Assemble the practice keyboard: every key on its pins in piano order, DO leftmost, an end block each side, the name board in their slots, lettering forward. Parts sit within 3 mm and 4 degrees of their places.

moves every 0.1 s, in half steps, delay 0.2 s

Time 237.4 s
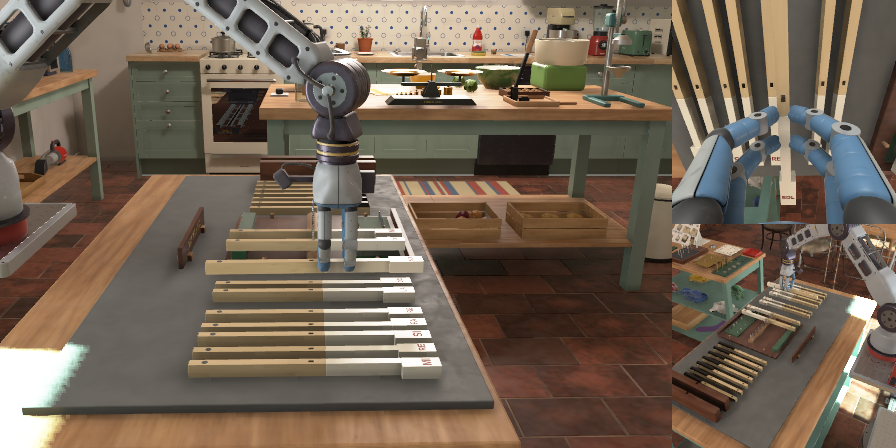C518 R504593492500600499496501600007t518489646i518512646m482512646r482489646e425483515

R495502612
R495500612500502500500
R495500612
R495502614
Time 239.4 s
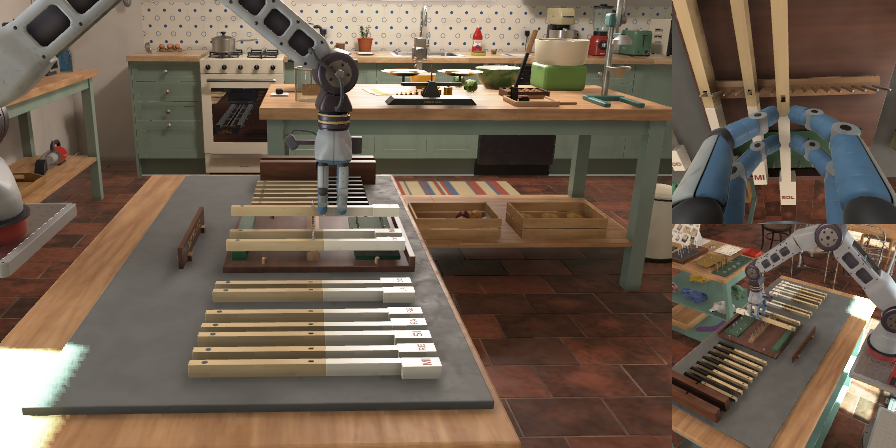C518 R502595564500600500497500600007t518489646i518512646m482512646r482489646e425482551

R500514500
R500518500
R500518500
R500518500
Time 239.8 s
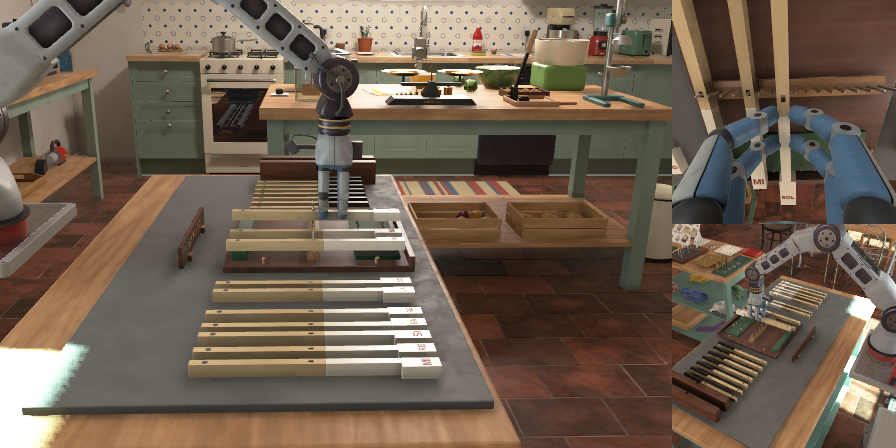C518 R503598564500600500497500600007t518489646i518512646m482512646r482489646e426483551

R498516500
R500514500
R500512500
R500512500
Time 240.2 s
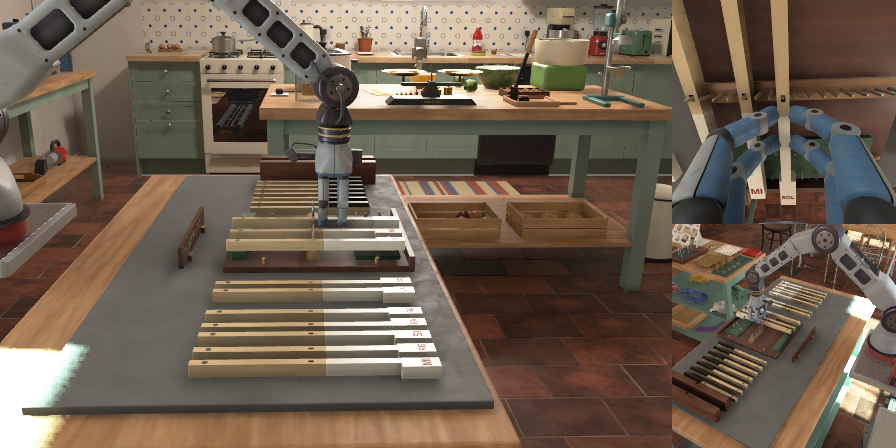C518 R502601564499600500497500600007t518489646i518512646m482512646r482489646e427484551

R500510500
R500506500
hold
hold
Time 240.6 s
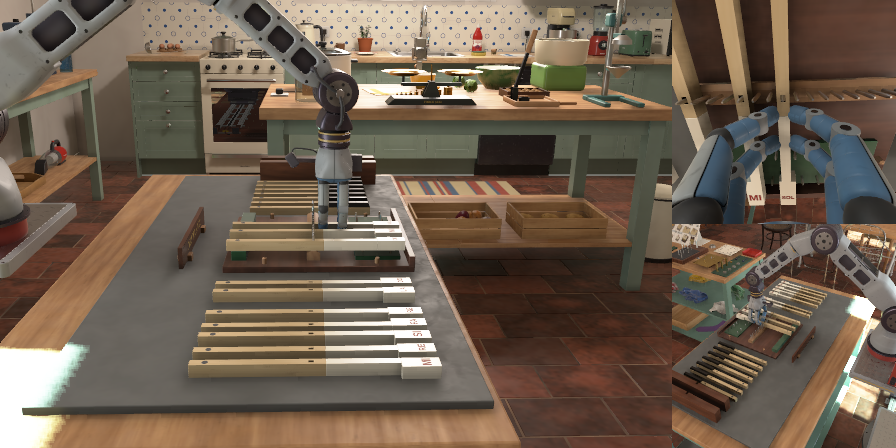C518 R503603564500600500497500600007t518489646i518512646m482512646r482489646e428485551

Rt500507497i500489496m500489496r500511496
Rt500501500i500499500m500499500r500501500
Rt500499500i500501500m500501500r500499500
hold
Rt500499499i500500499m500500499r500500499
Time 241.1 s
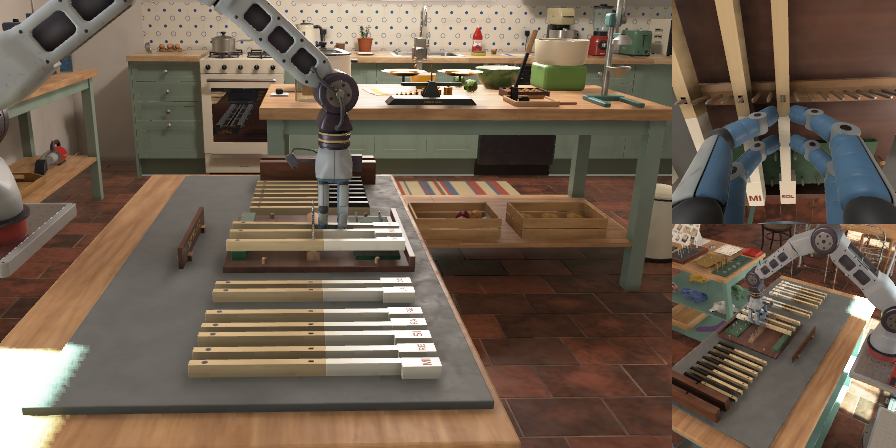C518 R503603564500600500497500600008t518488646i518512646m482513646r482488646e428486551

Ri500501500m500501500r500499500
Rt500499500i500501500m500501500r500499500
hold
hold
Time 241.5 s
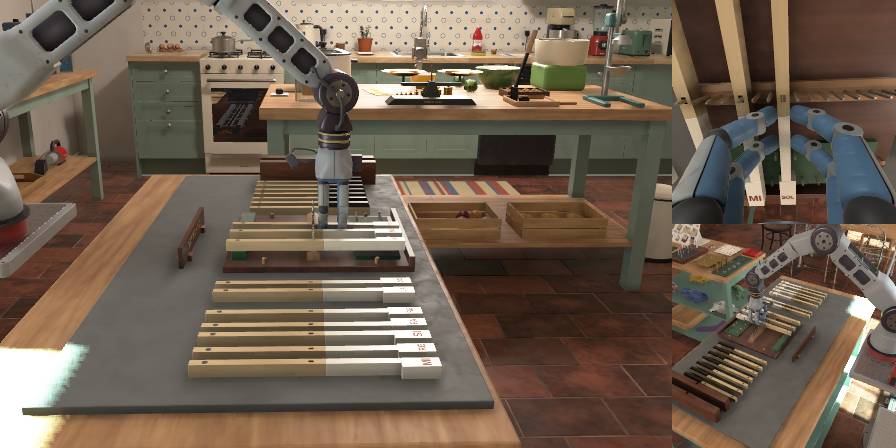C518 R503603564499600500497500600011t518486645i518514646m482514646r482487646e428486551

Rt500499500i500501500r500498500
Rm500501500
Rt500498500i500501500r500498500
Ri500501500
R500486498t500499501m500501501
R499460496
R500452472r500499500
R503470435
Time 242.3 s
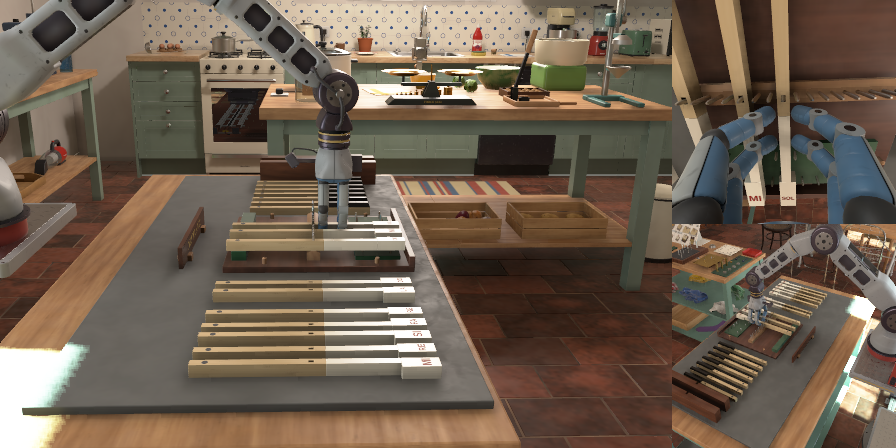C518 R503603564499600500497500600016t518484646i518516646m482516646r482484646e428485551

R503492405
R504498395
R503500393
R502502393
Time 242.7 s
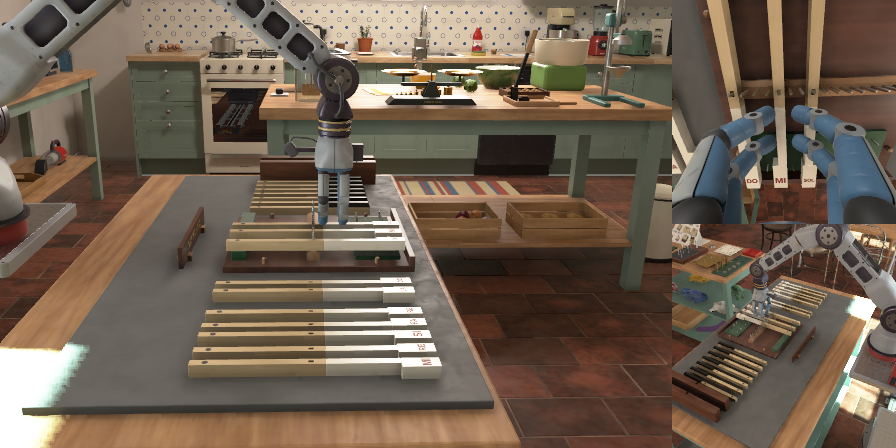C518 R503596553499600500497500600016t518484647i518516646m482517647r482483646e425481545

R502502395
R502502395500500498500
R504502393
R504502393
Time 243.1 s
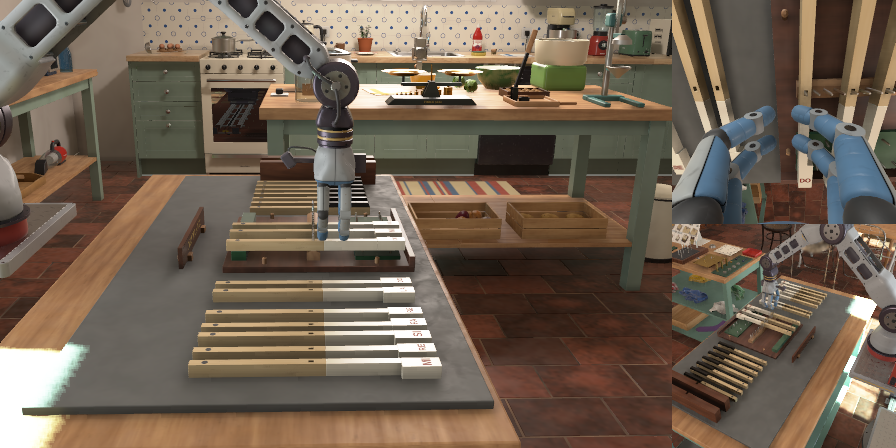C518 R503596531500600500497500600016t518484647i518516646m482517647r482483646e425481533

R504502393
R502502395
R502504395
R504510398
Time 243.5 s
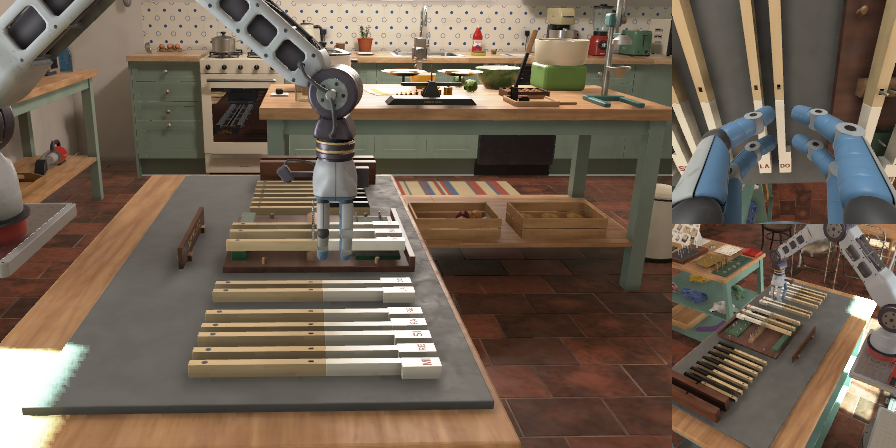C518 R503597508500600500497500600016t518484647i518516646m482517647r482483646e426483522

R504512411
R503512431
R500510456
hold
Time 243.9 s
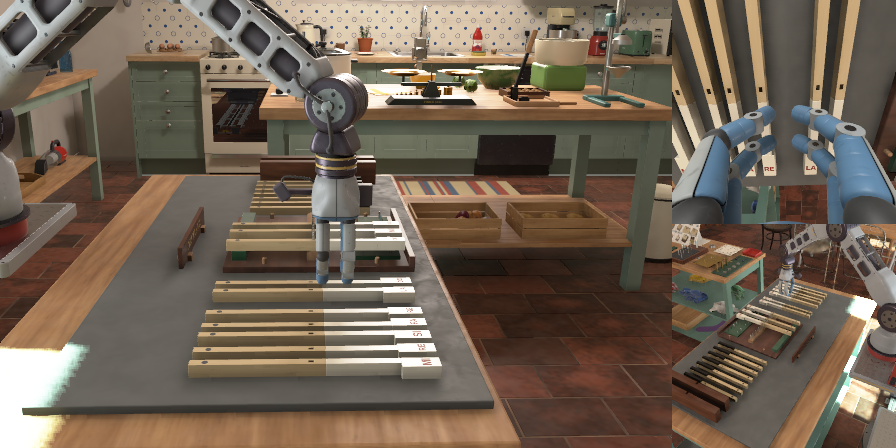C518 R503598487500600500497500600016t518484647i518516646m482517647r482483646e427487511

hold
hold
hold
R502518500
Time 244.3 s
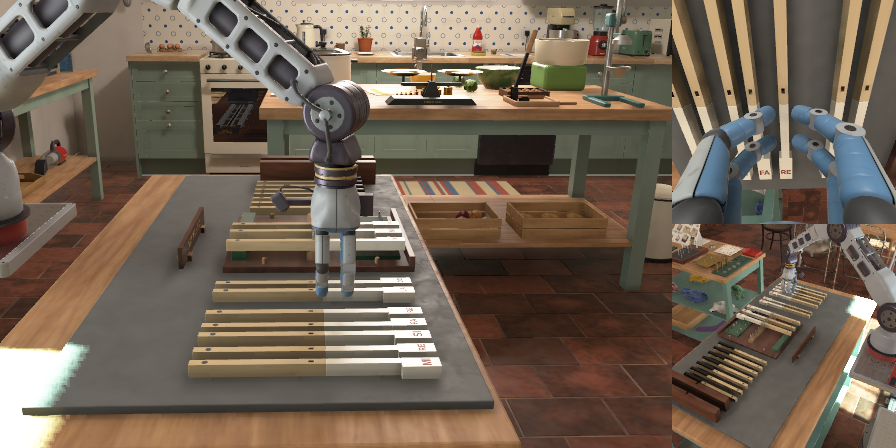C518 R503600482500600500497500600016t518484647i518516646m482517647r482483646e427488508

R504536499500498500500
R504542499
R502534500
R500530500
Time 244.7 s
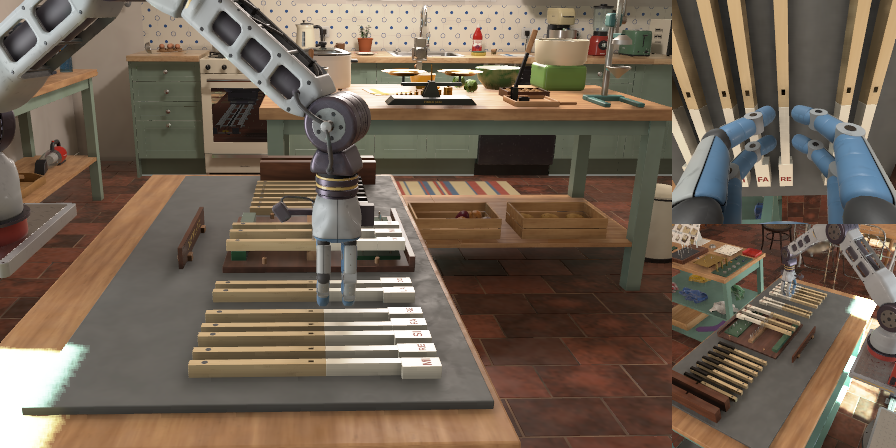C518 R504604482500600500496500600016t518484647i518516646m482517647r482483646e428490508

R498526500
R500514500
hold
hold
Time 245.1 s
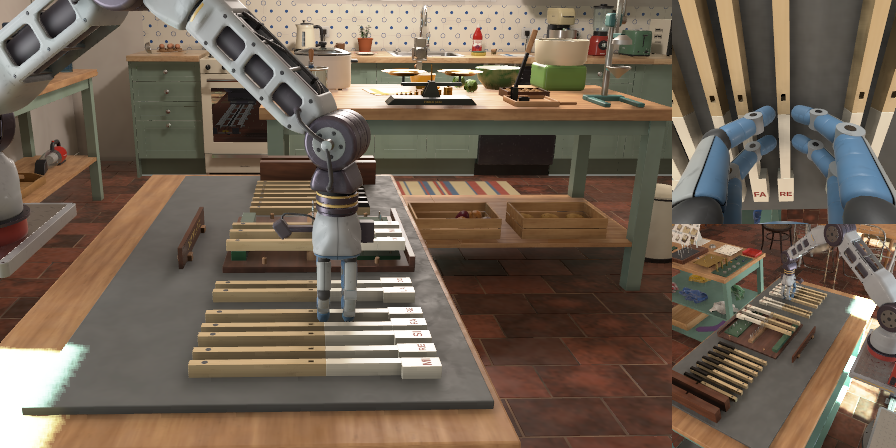C518 R504610482500600500496500600016t518484647i518516646m482517647r482483646e430494507

Rt500502500i500499501m500497500r500501501
Rt500505500i500496501m500494500r500504501
Rt500505500i500495500r500505500
Rt500505500i500494500m500494500r500506500
Rt500500499i500498499m500499499r500504499
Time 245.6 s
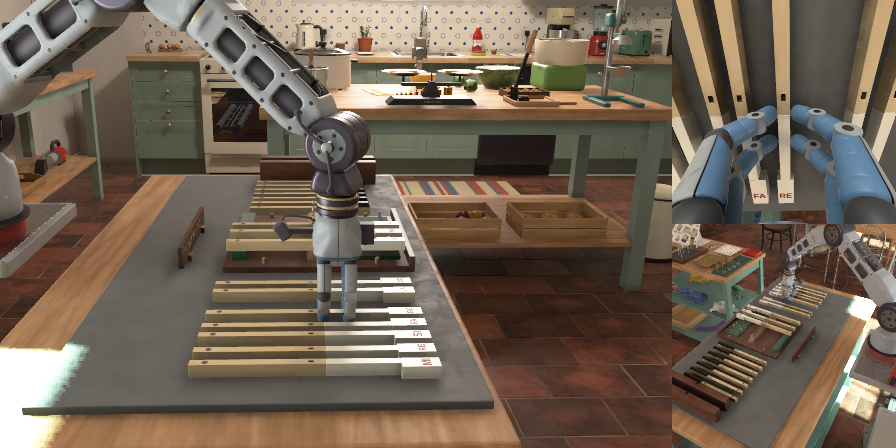C518 R504610482500600500496500600011t518487647i518514647m482514647r482485647e431494507

Rt500507497i500490496m500489495r500510496
R500502500t500513494i500482491m500481491r500518491
Rt500518492i500476488m500475488r500523488
R500498500
R500486500m500476488
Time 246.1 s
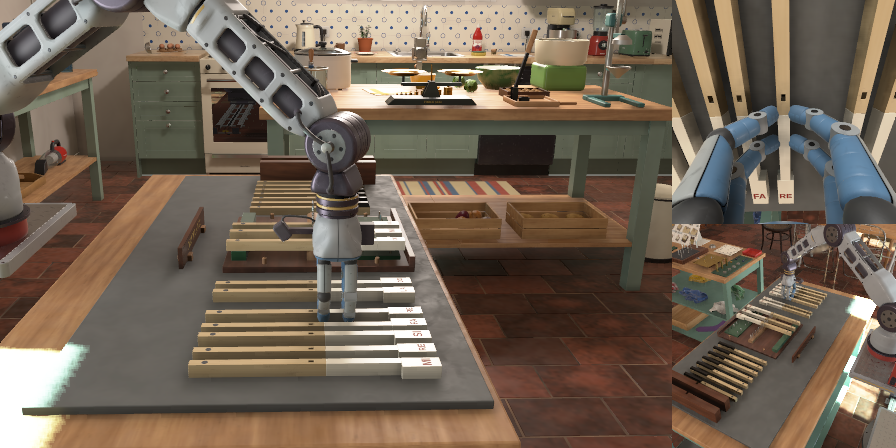C518 R504610482500600500496500600008t518488646i518512647m482512647r482488647e431494507

R500476500t500516493
R500470500
R500472500
R500480500
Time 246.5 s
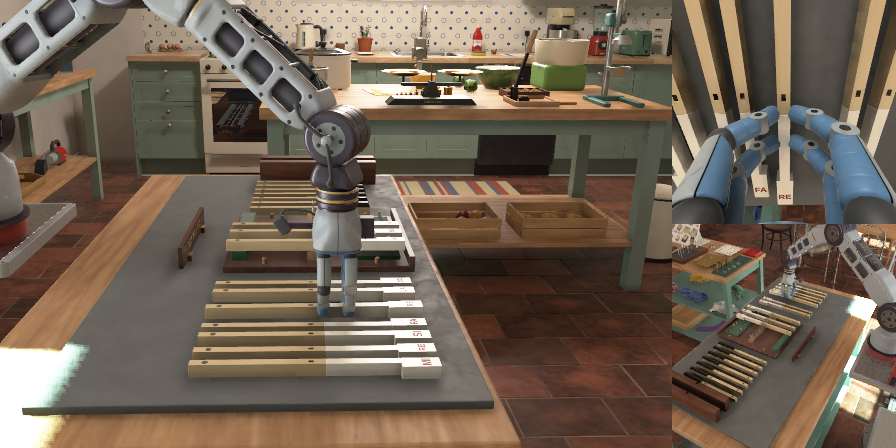C518 R504607482500600500496500600007t518489646i518512646m482512647r482488646e430493508

hold
hold
hold
R500472502
R499444508
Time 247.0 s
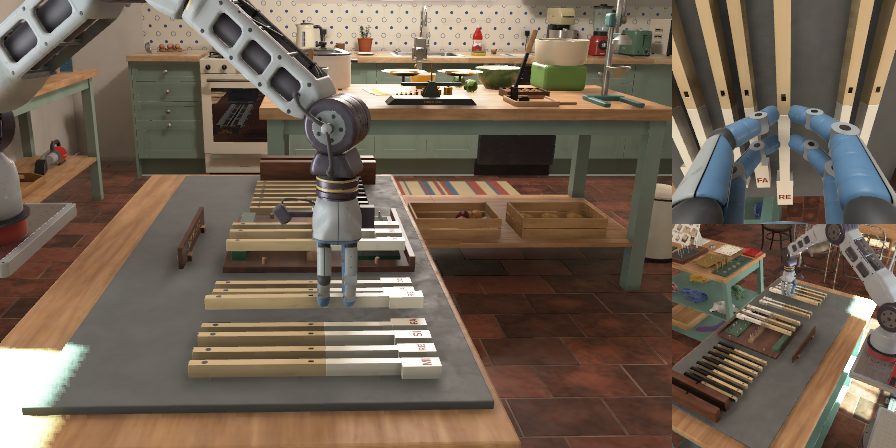C518 R504604482500600500496500600007t518489647i518512646m482512647r482488646e429491508

R499434534
R497450567
R497470593
R494490606
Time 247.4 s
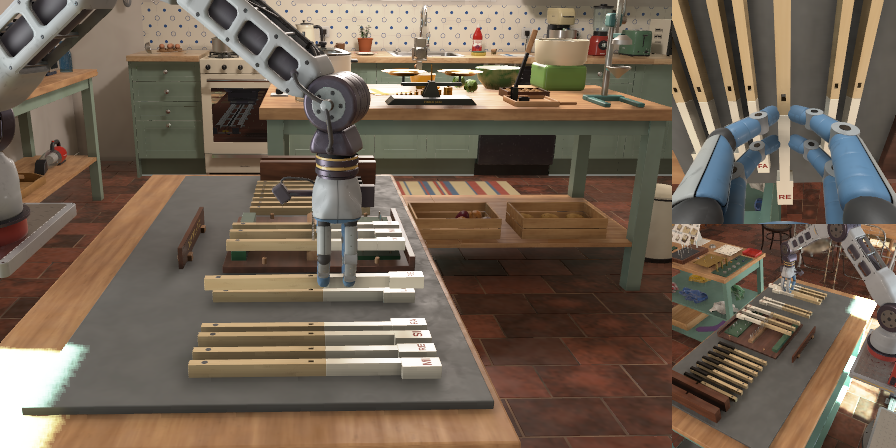C518 R504596484501600500496500600007t518489647i518512646m482512647r482488646e426486510

R495502612
R495500612
R497502611500498502500
R495502612
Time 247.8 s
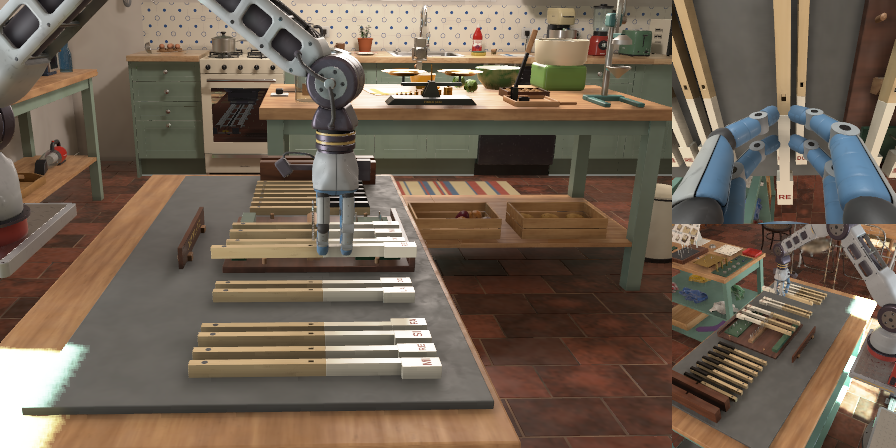C518 R503592505501600499496501600007t518489647i518512646m482512647r482488646e424481521

R495502612
R495500610
R497502611
R495502612
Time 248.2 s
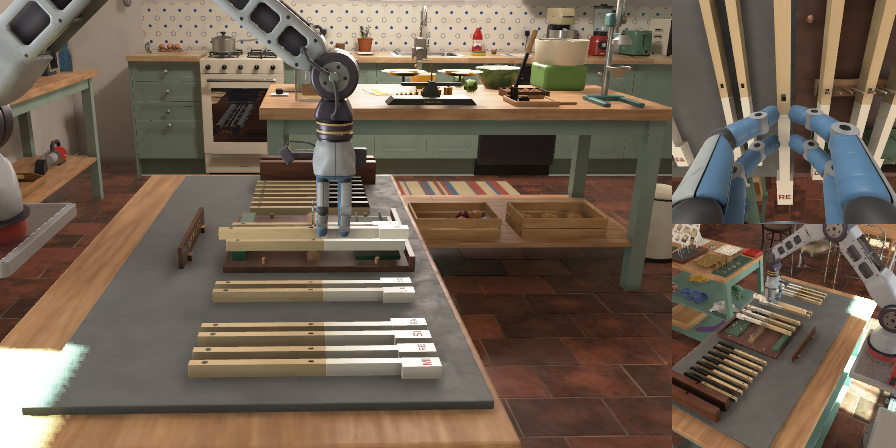C518 R503592529500600499495501600007t518489647i518512646m482512647r482488646e424479533

R495502612
R495500610
R497500611
R497502611
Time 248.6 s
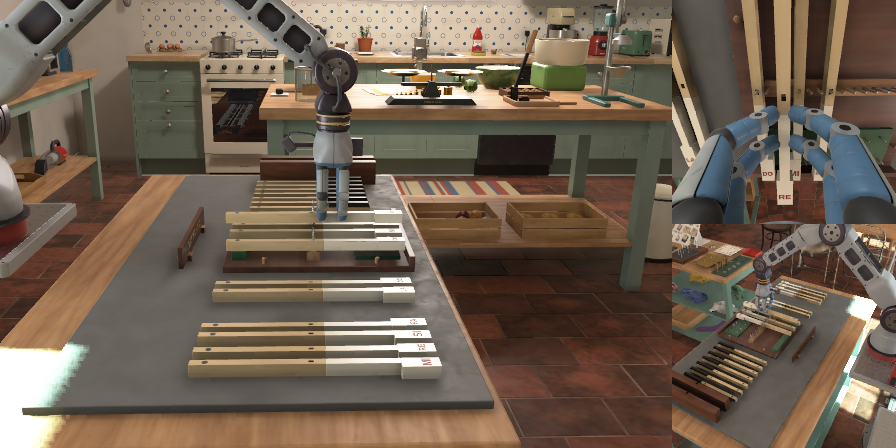C518 R502593555500600499495501600007t518489647i518512646m482512647r482488646e423480547

R495504610500500502500
R496506603
R496506585
R496506561
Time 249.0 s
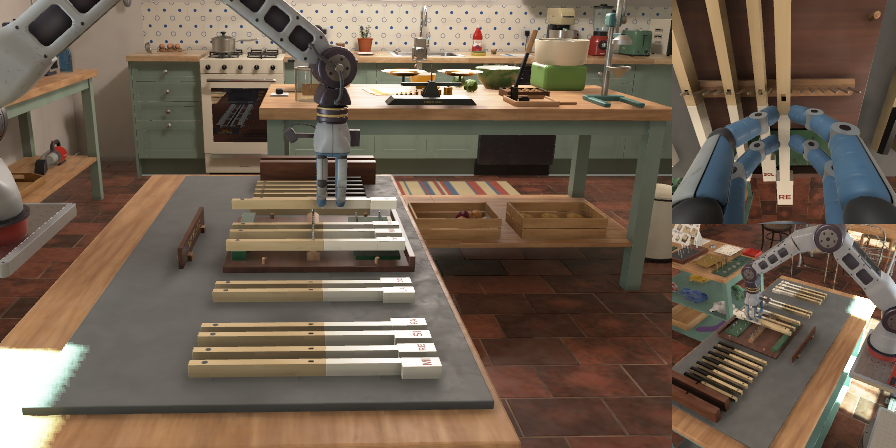C518 R502593575499600499495501600007t518489647i518512646m482512647r482488646e424482556

R498504533
hold
hold
hold
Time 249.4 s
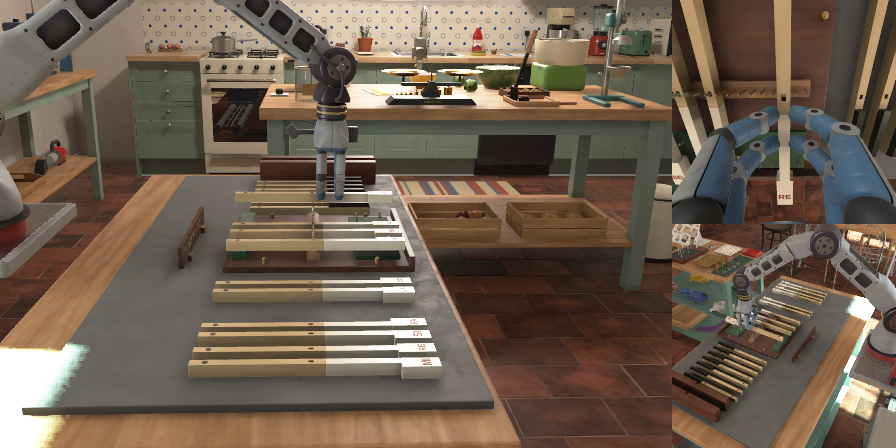C518 R501594589499600499495501600007t518489647i518512646m482512647r482488646e424485563

R504500497502498500500
R506502497
R506506497
R502508500
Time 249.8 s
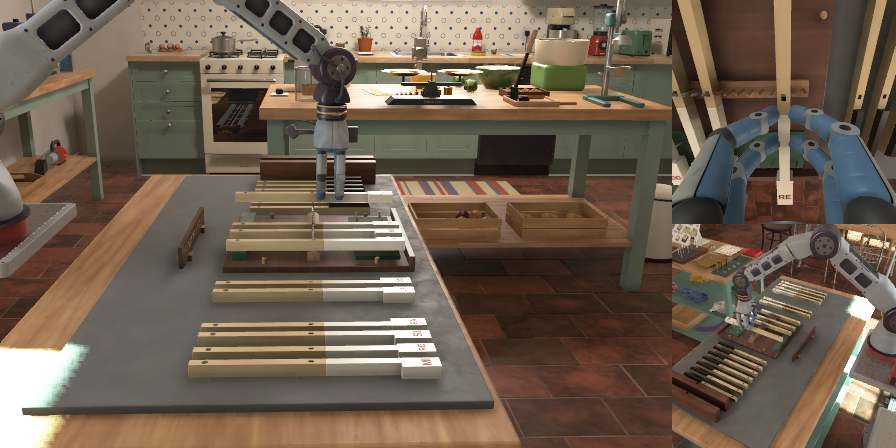C518 R501594589499600500495500600007t518489647i518512646m482512647r482488646e424485563

R500510500
R500514500
R500518500
R500520500
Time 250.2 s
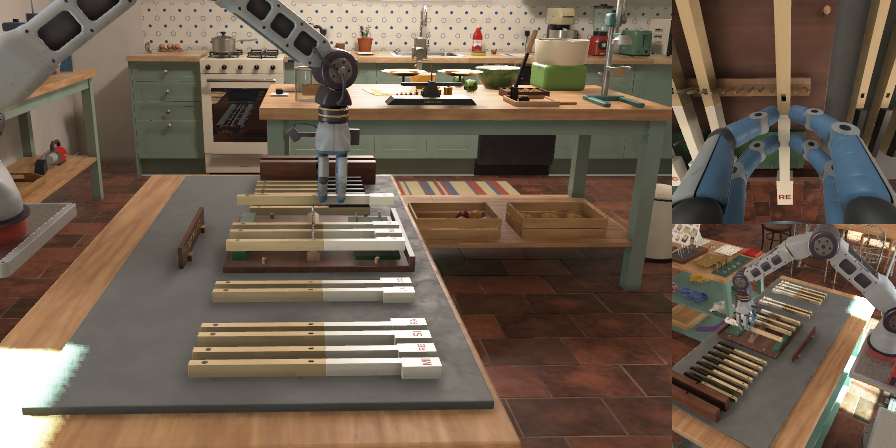C518 R502596588499600500494500600007t518489647i518512646m482512647r482488646e425486563

R500516500
R500514500
R500514500
R500514500
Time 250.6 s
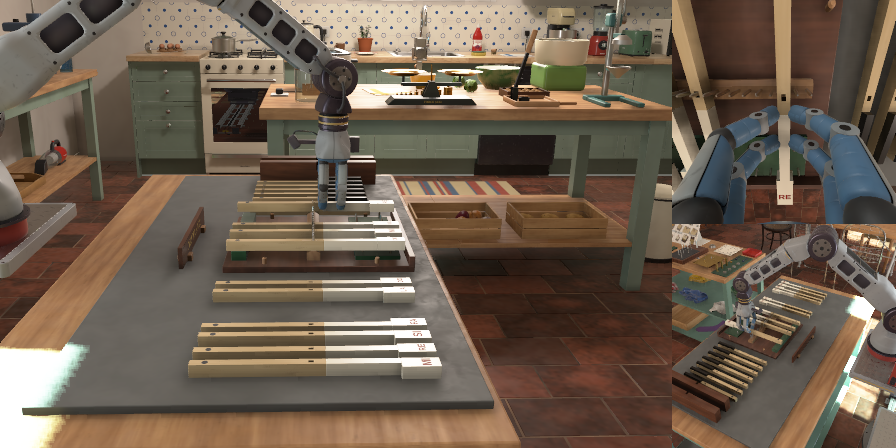C518 R502600588499600500494500600007t518489647i518512646m482512647r482488646e427488563

R498512500
R498510500
R500508500
hold
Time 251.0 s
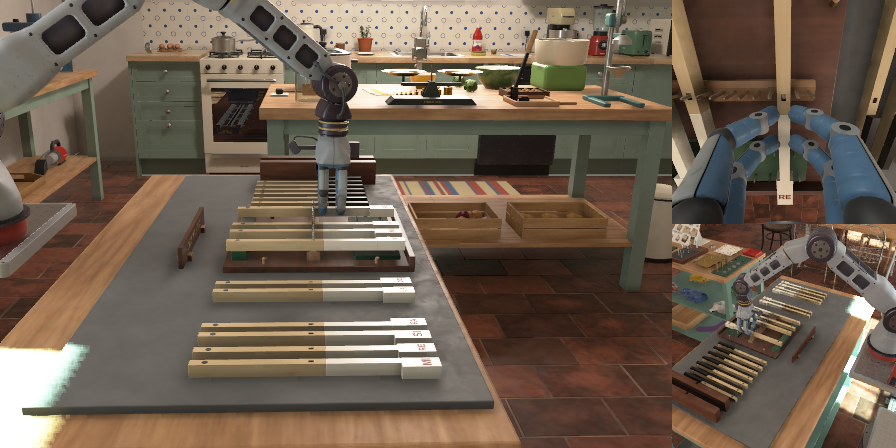C518 R502602588499600500494500600007t518489647i518512646m482512647r482488646e427489563

R500500500498500500500
hold
hold
R500502500t500512494i500482492m500482492r500517492
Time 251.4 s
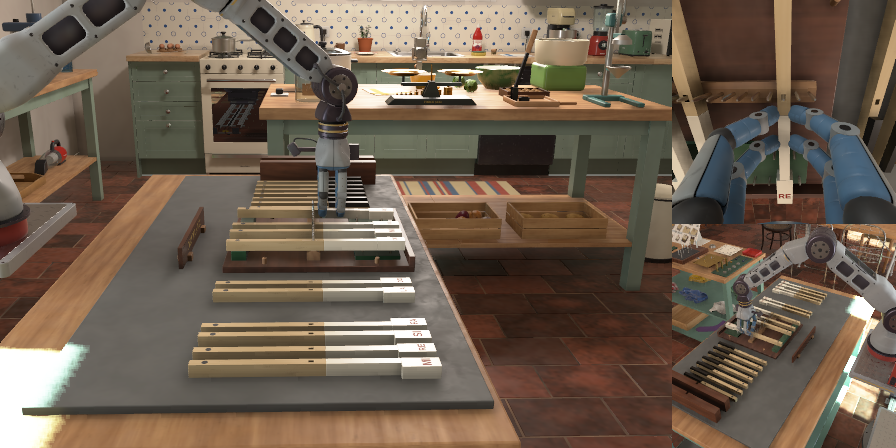C518 R502603588499600500494500600007t518489646i518512646m482512647r482488646e428489563

Rt500504498i500494498m500494498r500506498
Rt500499500i500501500m500501500r500499500
hold
hold
